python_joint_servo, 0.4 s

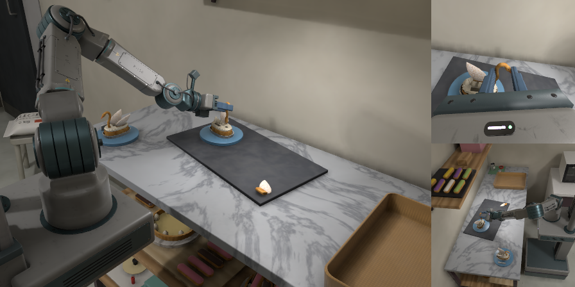R joints -64 60 -58 117 29 -24 8, 675 82 959, 88 -32 -35, -16 -90 41, 32. Torso joints 530. Base. Camera -248 -661 1454, 67 57 -47, 66 -75 2
arm.servo_j([-1.120, 1.048, -1.006, 2.039, 0.509, -0.422, 0.147])
arm.gripper.move(0.032)
torso.move(0.530)
base.move(0.000, 0.000, 0.000)

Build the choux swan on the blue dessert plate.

arm.servo_j([-1.098, 1.072, -0.975, 2.039, 0.503, -0.463, 0.163])
arm.gripper.move(0.031)
